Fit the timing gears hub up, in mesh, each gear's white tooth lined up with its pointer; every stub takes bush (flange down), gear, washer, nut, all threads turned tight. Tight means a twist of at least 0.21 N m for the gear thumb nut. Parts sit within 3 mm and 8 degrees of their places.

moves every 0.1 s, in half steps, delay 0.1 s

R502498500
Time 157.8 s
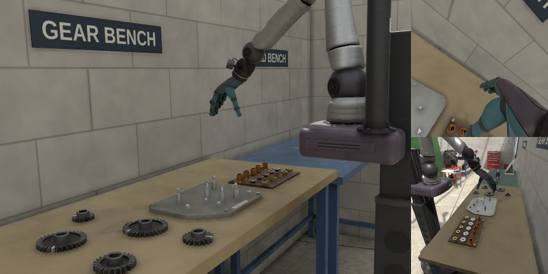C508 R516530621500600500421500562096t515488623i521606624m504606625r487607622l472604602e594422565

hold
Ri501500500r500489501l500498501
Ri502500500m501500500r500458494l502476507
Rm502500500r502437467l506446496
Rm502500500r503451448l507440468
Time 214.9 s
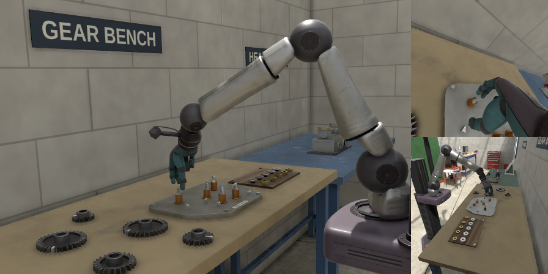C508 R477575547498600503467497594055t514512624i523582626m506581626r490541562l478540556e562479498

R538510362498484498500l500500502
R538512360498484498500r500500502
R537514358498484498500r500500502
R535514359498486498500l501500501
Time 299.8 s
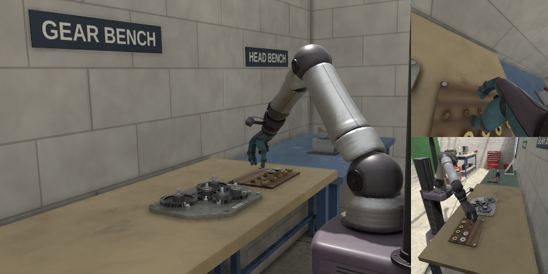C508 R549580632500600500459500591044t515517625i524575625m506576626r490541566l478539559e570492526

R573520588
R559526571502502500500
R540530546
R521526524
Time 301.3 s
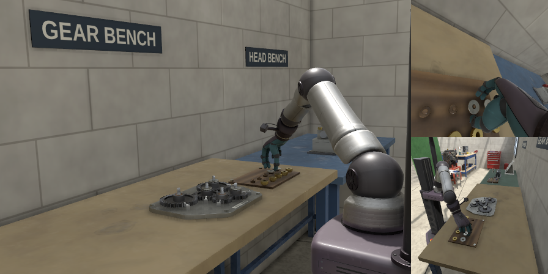C508 R562588649500600500460500592044t515517625i524575625m506576626r490541566l478539559e577507542

hold
hold
hold
hold
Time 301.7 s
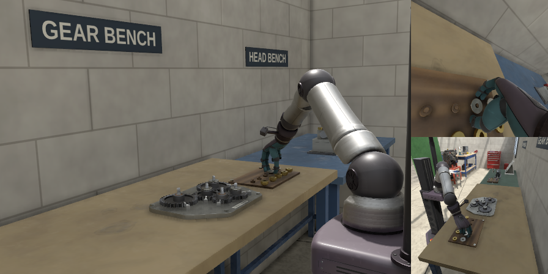C508 R562591649500600500460500592044t515517625i524575625m506576626r490541566l478539559e577507542

hold
hold
R500496496
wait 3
Rt500506500i500495500m500494500
hold
Rt500505500i500495500m500494500
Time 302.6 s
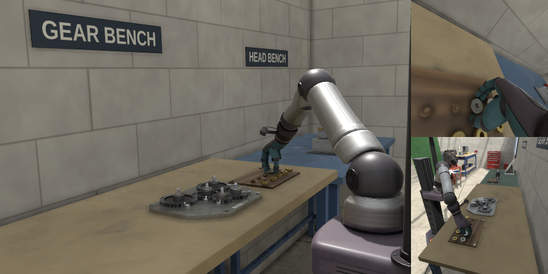C508 R562591649500600500460500592038t515520625i524573625m506573626r490541566l478539559e577507542

Rt500505500i500495500m500494500
Rt500505500i500495500m500494500
Rt501500500i500495500m500499499
Rt501504499i500499500m500498499
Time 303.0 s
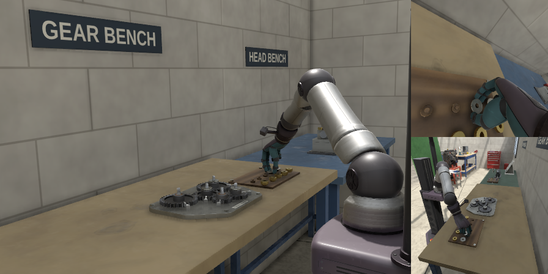C508 R562590649500600500460500592029t515523625i524567626m506567626r490541566l478539559e577507542

Rt501509498i500499499m500496498r500500498l501500499
R500496496t501511498i500498499m500495499r500500497l501500497
R499484494t500508498m500496499r500500497
R495468489t500507499r500500497l500500497
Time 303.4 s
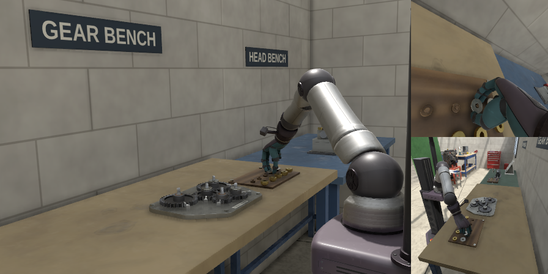C508 R562590649500600500460500592028t515525624i524568625m507568626r490540564l479539557e577507542

R482456466r500500497
R466452438r500500497l500501498
R451460407
R440470390r500501498l500501498
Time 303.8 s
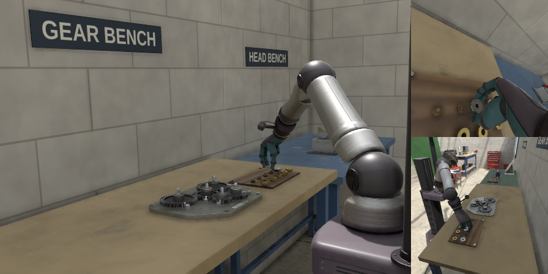C508 R558584643499600500460499592028t515525625i524567625m507568626r490540560l479540555e576502538

R435480381500502500500
R433482379t500508498i499497499m500495498e463434408
R433482377t500509498r500501498l500501499
R433482377t500510498i499496499m499494498l500501498
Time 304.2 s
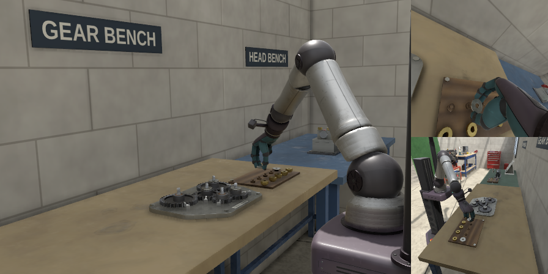C508 R547581624499600501461499592028t515525625i524567625m507568626r490541558l478541553e571489523

R435484377498502498500
R435484377r499501499
R433484379
R433484379500502500500t500508498i500497499m500495498
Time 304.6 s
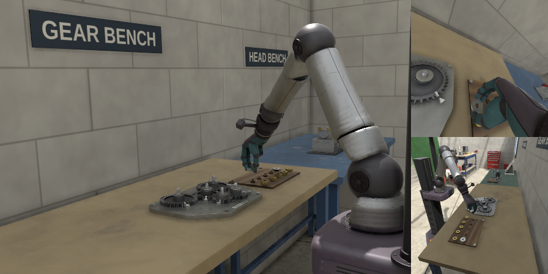C508 R536578603500600500462500592028t515525625i524567625m506567626r490542557l478542551e566481508

R435484379t501509498
R435484379t500508498
R435484379498502500500t500507499i499498500m500496499
R433484379r500500501l501500501
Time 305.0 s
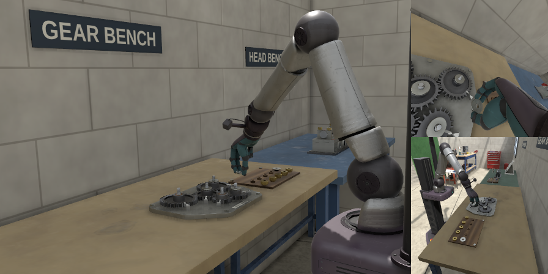C508 R525575583500600501463499593028t515524624i524567625m506567625r490543556l478542551e563476491

R433486381t500508498
R436488387i500497499
R446498402t500509498m500495498r500500499
R456508419i500496499l500500499
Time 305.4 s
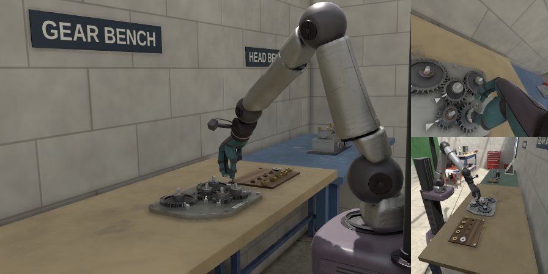C508 R514573564500600500463500593028t515525624i523567625m506568626r490543557l478542552e562474476

R471518445500502500500t500507499i500498500m500496499
R484522470
Rr500500501l501499501
R500508496
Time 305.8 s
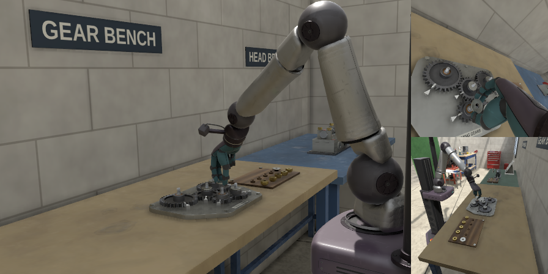C508 R509576555500600500464500593028t515525624i524568625m506568626r490542556l478542551e560474468

hold
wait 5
R504500502
hold
R504500502
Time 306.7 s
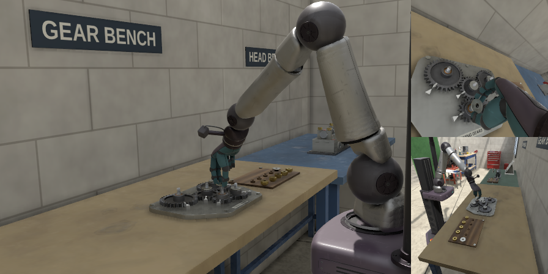C508 R508577555500600500464500593028t515525624i524568625m506568626r490542558l479541552e559475468

hold
hold
R502504500
R504508500
R504512500
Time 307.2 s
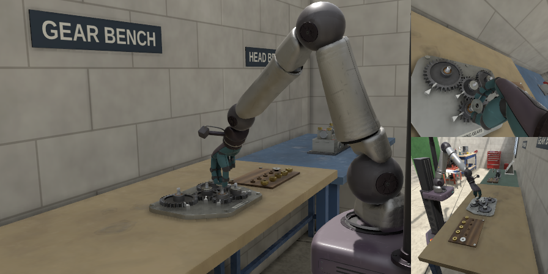C508 R509577555500600500464500593028t515525624i524568625m506568626r490542558l479541552e559475469

R504510502
R504510502
R502510502
R502516500
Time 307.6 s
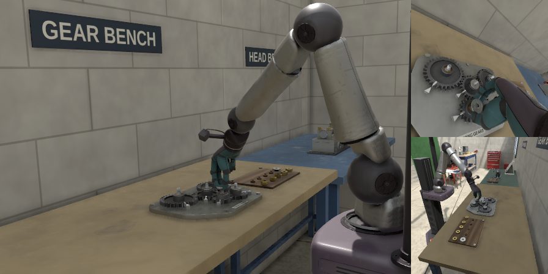C508 R509579555500600500464500593028t515525624i524568625m506568626r490542558l479541552e558475469

R502520500
R502524500t501508498i499498499
R502522502m500495498
R502514502t501507499i500499500m500497499r500500499l500501499
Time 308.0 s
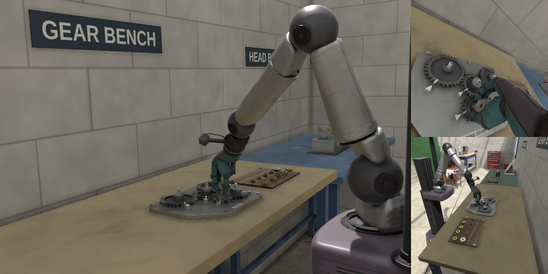C508 R509583555500600500464500593021t515529624i523565624m506564625r490542558l479541552e556476470

Rt501505499i500498500m500497500r500501499
Rt500503499i500499500m500499500
Rr500500501l500499501
hold
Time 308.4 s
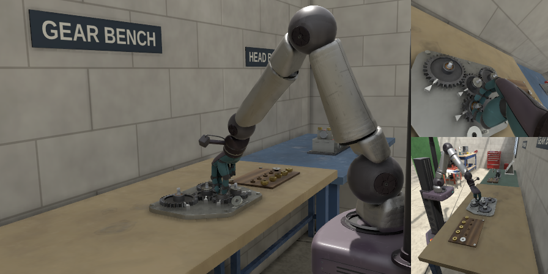C508 R509583555500600501464499593018t515530623i523563624m506562623r490543557l478542551e555476471

Rm500500501
hold
hold
hold
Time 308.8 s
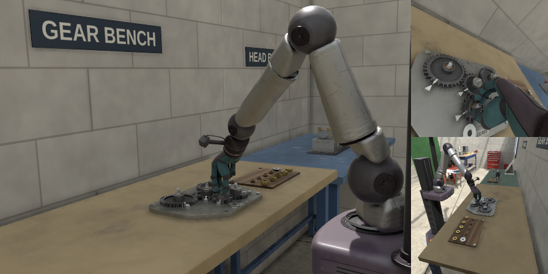C508 R509583556500600501464499593018t515530623i523563624m506562623r490542558l478541553e555476471

R504504498l501500501
R504500498t500500501i500502500m500502501r500499502
R504490498t500494501i501507501m500508502r500498504l500500503
R504478500t500489501i501511501m500512502r500500504l500499503
R502464500t500489501m500512502r500500504
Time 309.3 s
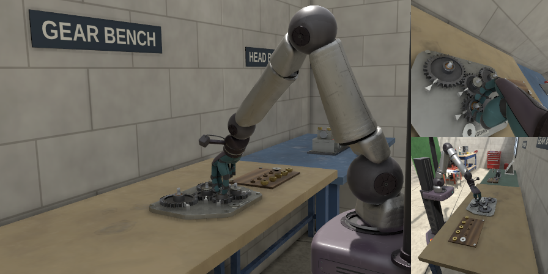C508 R509583555500600500464500593025t515527624i524568625m506567625r490541561l478540555e555476470

R502456500i500505500m500506500l500500502
R502462500r500500502l500500502e518494486
R502470500r500500502e513496488
Rl500500502
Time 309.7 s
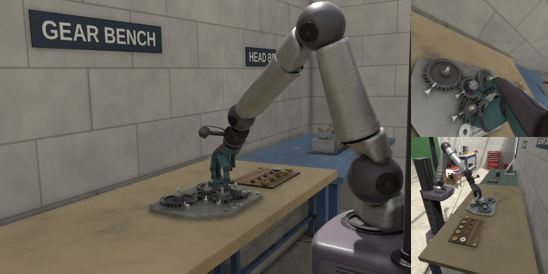C508 R509577555500600500464500593042t515518625i524575625m506575625r490541564l478540558e559475469

Rr500499501
Rr500499501l501500501
hold
Rl501499500
hold
Rt500499500i500502501m500499500
Rt500493501i498509502m499491497
Rt500482501i495519501m499476479
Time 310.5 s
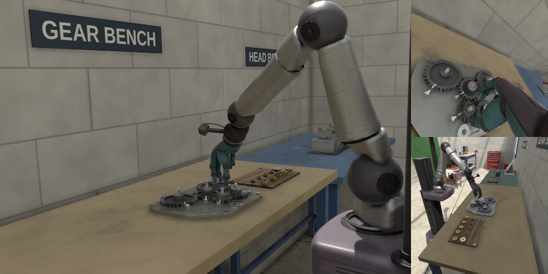C508 R509575555500600500464500593043t515518625i524577626m506574625r490540566l479539559e560474468

Rt500475499i494524498m500470459
Rt500478497i494520496m501480460
Rm501494477
Ri498504499m501498491
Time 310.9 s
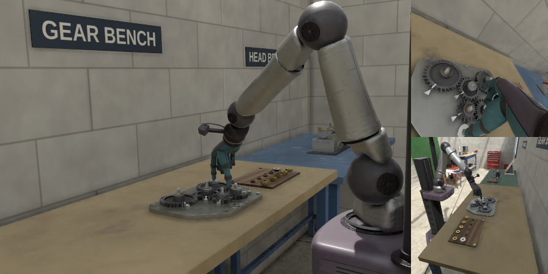C508 R509575555500600500464500593067t515491624i517604624m506543582r490540566l479539559e560474468

Rm500500495
Rm500501496
hold
hold
hold
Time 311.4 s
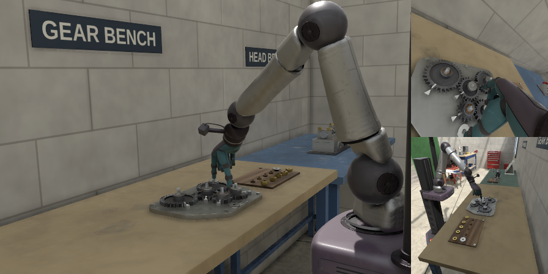C508 R509575555500600500464500593072t515488623i515606624m506544574r490540566l479539559e560474468

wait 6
R507498495500512500500t500510502i499495502
R513498488500524500500t500516500i499489502
R516498486500538500500t500516496i500489501
R516498486500544500500t500512491i500488496
R515496488500548500500t501512484i500490491
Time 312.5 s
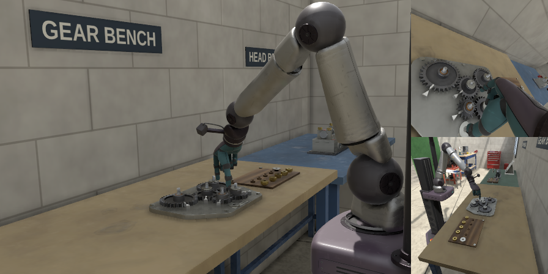C508 R510575554500600500475500597051t515504623i515595626m506544574r490540566l479539559e557476463

R513496488500548500500t500506491i501487483
R512498486500548500500t500506492i501490486
R514500486500548500500t500503498i500500502
R515500488500548500500t501507497i500500504m500500497r500500497l500500498
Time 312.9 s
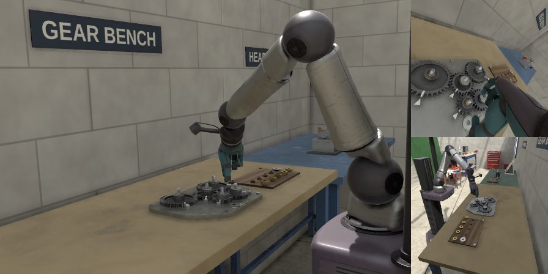C508 R512575552500600500502500600031t515515609i516578609m506544574r490540566l479539559e548482454

R515498488500548500500t500499501i500500498m500500499r500500499l500500501
R515500488500548500500t500500501i501495494m500500499l500501500
R515500488500548500500t500502499i501494494m500500497r500500497l500500498
R515502488500548500500t500499499i500502500m500500501r500500501l500500501
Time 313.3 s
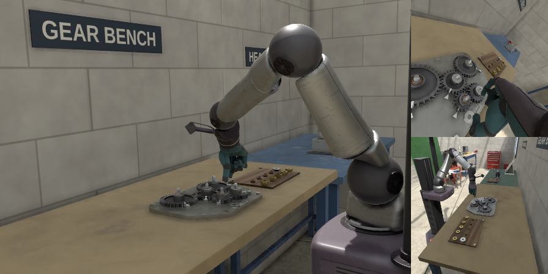C508 R514575550500600500530500596028t516517608i516577610m506544573r490540565l479539559e540489447

R515502488500548500500t500499498i500502499l500500501
R515504488500548500500m500500503
R515506488500548500500
R513512490500546500500
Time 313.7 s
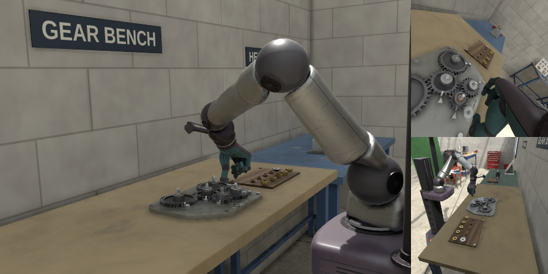C508 R516576547500600501555500584028t516517606i516577608m506544574r490540566l479539559e533495444

R511520491500540500500
R509540495498526500500
R506554497498514500500
R504556500
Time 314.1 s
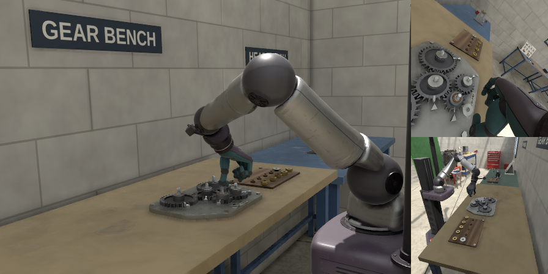C508 R517579546500600501573500568028t516517606i516577607m506544574r490540566l479539559e527501444

R502544500
R504524500
R504510500
hold
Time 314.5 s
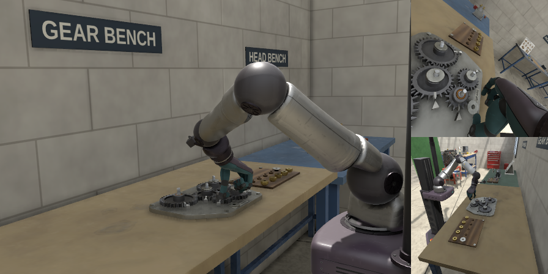C508 R518587546500600500575500567028t516517606i516577607m506544574r490540566l479539559e524505446

hold
hold
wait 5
R502512502
R500526502
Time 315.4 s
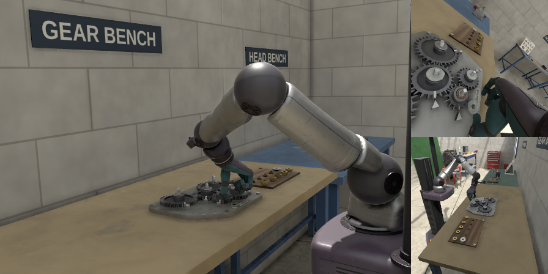C508 R518587546500600500575500567028t516517606i516577607m506544574r490540566l479539559e524505446

R500532502
R502528500
R504516500
R504508500
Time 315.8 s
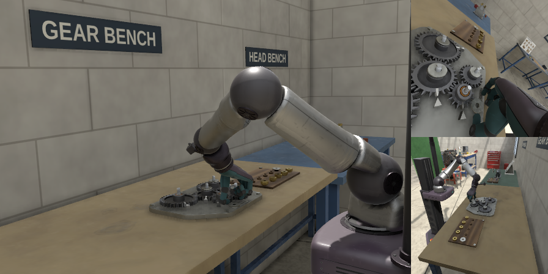C508 R517592546500600500574500567028t516517606i516577607m506544574r490540566l479539559e522507447

hold
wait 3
R502502500
R502504500
R502506500
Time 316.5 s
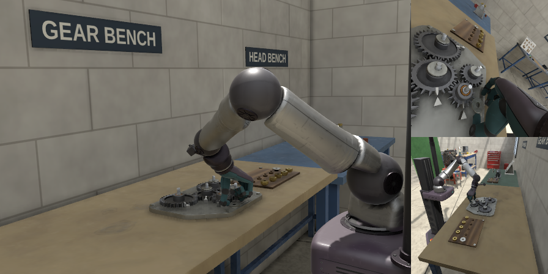C508 R518593546500600500575500567028t516517606i516577607m506544574r490540566l479539559e522507447

R502506502
R502506502
R502506502
R502506500
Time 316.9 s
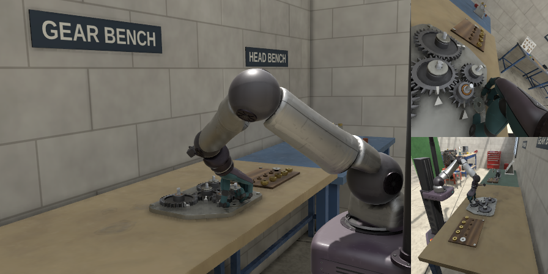C508 R517594546500600500575500567028t516517606i516577607m506544574r490540566l479539559e521508447

R502506500
R502498500i500500501
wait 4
Ri499499500
Rt500503500i500495500
Rt501505500
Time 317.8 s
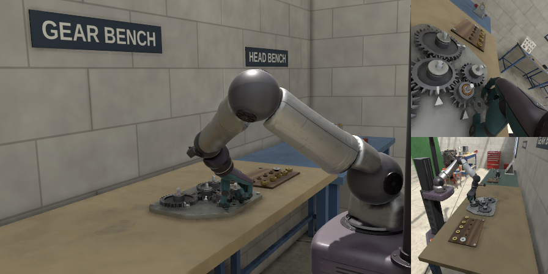C508 R517594546500600500575500567028t516518606i516577608m506544574r490540566l479539559e521508447

Ri501495500
Ri501495500
Ri500495500
Rt500501500i500495500
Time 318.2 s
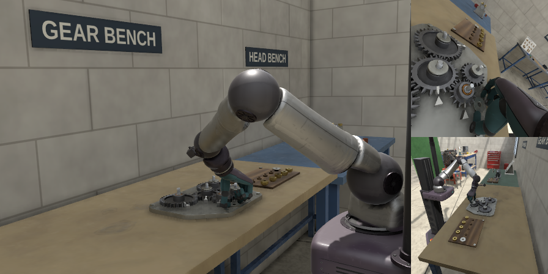C508 R517594546500600500575500567020t517522606i517570608m506544574r490540566l479539559e521508447

Rt500503500i500495500
Rt499500500i500499500
Rt500502499i500498499m500500499r500500499
R502502500t501504499i501496498m500500497r500500497l500500497
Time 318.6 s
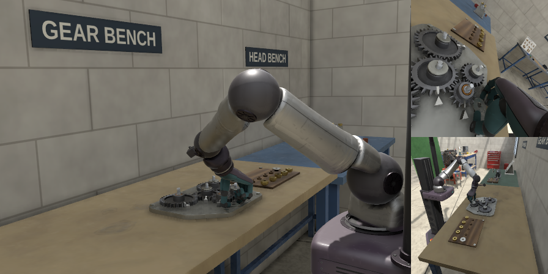C508 R517594546500600500575500567018t517523607i517567608m506544574r490540566l479539559e521508447

Rl501500497
Rt500504499i501495498m500500497r500500497
R504500502m500500497r500500497l501501498
Rm500500497l500500498
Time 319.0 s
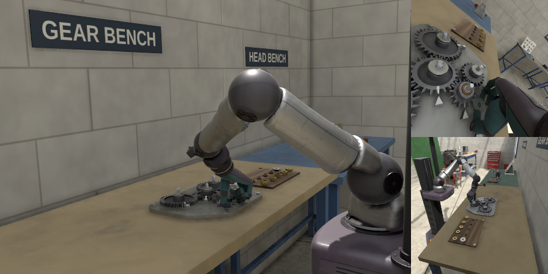C508 R517594546500600500574500567017t517524607i517568608m506544570r490540562l479539556e521508447

Rm500500497r500500497l500500498
Rm500500497l500500498
hold
Rm500501498r500501499l500501499
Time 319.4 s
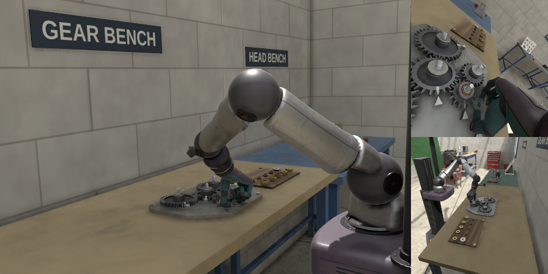C508 R518594546500600500574500567017t517524607i517568608m506544566r490540559l479540553e521508447

R502500500
R502498500
Rm500500499r499501499l500501499
R502496500
R502492500502500500500
R502486500
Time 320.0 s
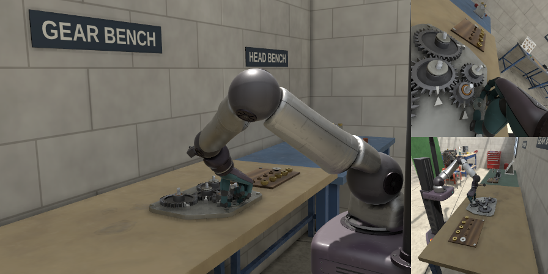C508 R518594546500600500575500567017t517524607i517568608m506545564r490541558l478542552e521508447

R502482500
R502474502500500500500
R502462502
R502452500500494500500
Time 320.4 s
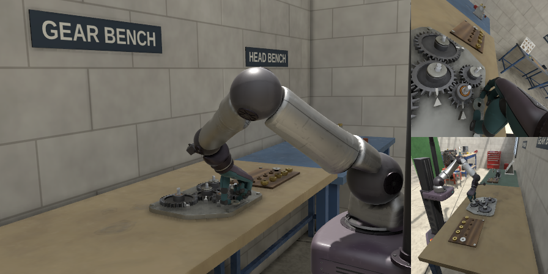C508 R517592546500600501575499567017t517524607i517568608m506545564r490541558l478542552e522507446

R504444500500482500500
R502444502500470500500
R497446506500462500500
R490452513500456500500
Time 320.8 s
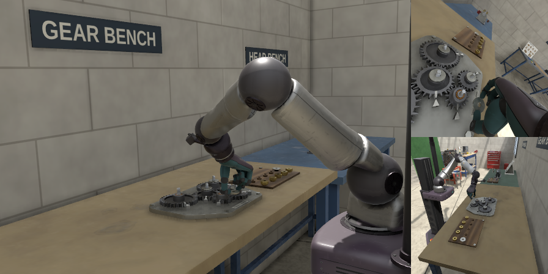C508 R518583546500600501569499572017t517524607i517568608m506545564r490541558l478542552e527501445

R483458522500454500500
R475468529500452500500
R470478536500454500500
R470492536500456500500
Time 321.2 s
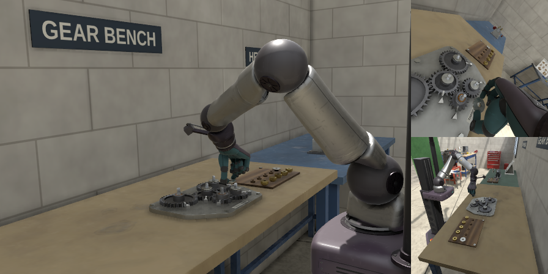C508 R515576549500600500548500588017t517524607i517568608m506545564r490541558l478542552e534494446

R474510531500460500500
R481524524500470500500
R490530513500482500500
R499526506
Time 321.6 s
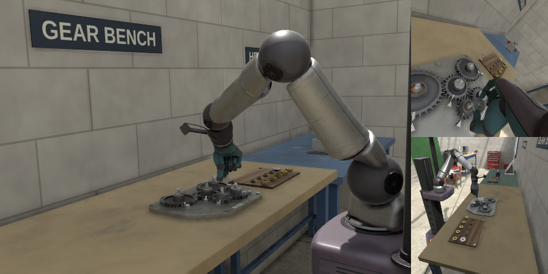C508 R510577554501600500526500597017t517524607i517568608m506545564r490541558l478542552e537490452

R502516502
hold
R502500500500500502500
hold
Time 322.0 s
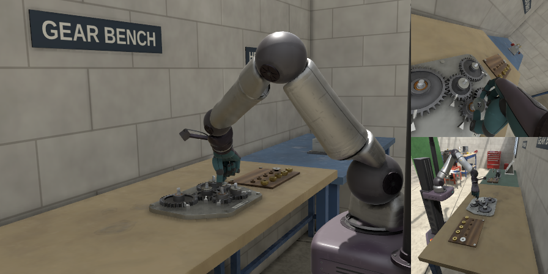C508 R509580555501600500523500597017t517524607i517568608m506545564r490541558l478542552e535490453

hold
hold
R504500502
hold
hold
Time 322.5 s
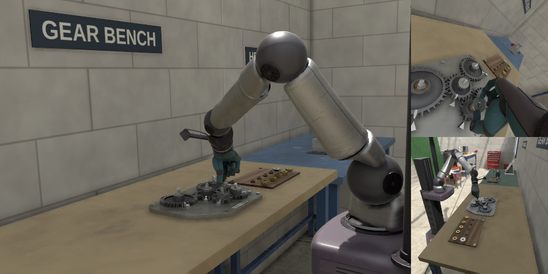C508 R509580555500600500523500597017t517524607i517568608m506545564r490541558l478542552e536490453

hold
R502504502
R504508502
R504510502
R504510502
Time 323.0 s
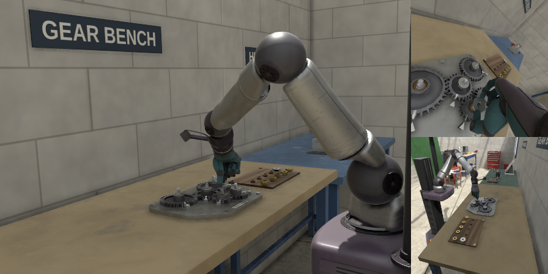C508 R509581555500600500523500597017t517524607i517568608m506545564r490541558l478542552e535490454

R502510502
R502508500
R502506500
hold
